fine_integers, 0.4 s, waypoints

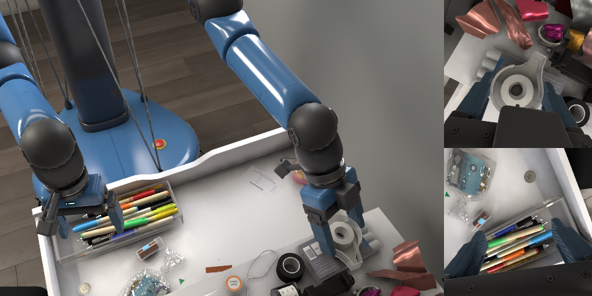R 581 -103 682, 9 4 -99, -33 -94 -7, 94. L 789 309 707, 47 16 -87, 32 -95 0, 73. Camera 1040 -40 1385, -59 26 -77, 40 92 1
58144,-10295,68242,-30360,5247,-1288,9400,78888,30879,70657,-29173,-4798,-7774,7298

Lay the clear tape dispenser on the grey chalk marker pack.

58120,-10287,68247,-30360,5245,-1292,9400,78846,30808,69854,-29174,-4789,-7776,6728
